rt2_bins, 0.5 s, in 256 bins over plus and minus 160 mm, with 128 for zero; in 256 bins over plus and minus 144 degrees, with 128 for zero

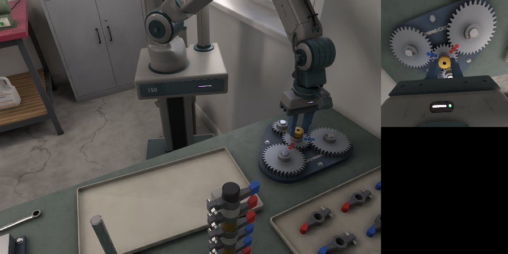R 500 364 63, 1 0 -100, 17 -99 0, 30. Camera 1106 62 584, -78 0 -62, 5 100 -6

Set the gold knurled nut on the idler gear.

0 128 128 127 128 129 72 254
